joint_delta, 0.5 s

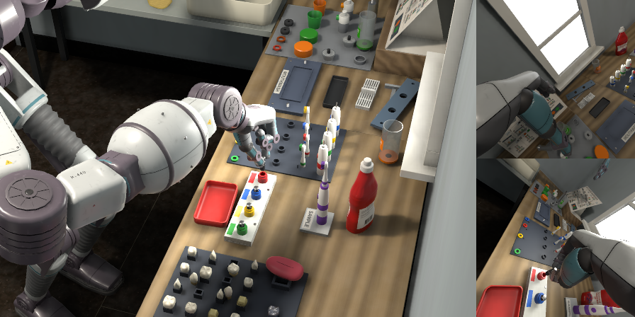R joints 120 30 -97 118 66 -44 5, 604 143 88, 21 4 -98, 5 100 5, 0, tips 21 46 153, 24 72 155, 9 56 78. L joints 20 66 56 113 77 -97 3, 513 652 318, 0 0 -100, -100 0 0, 119, tips 21 13 152, 30 -130 154, 6 -130 154. Torso joints 290. Camera 1278 -934 1269, -41 60 -68, 83 55 -2

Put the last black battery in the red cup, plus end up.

R493500498498487499507501t503512496i502487496m500500500 L500501500500500500500500
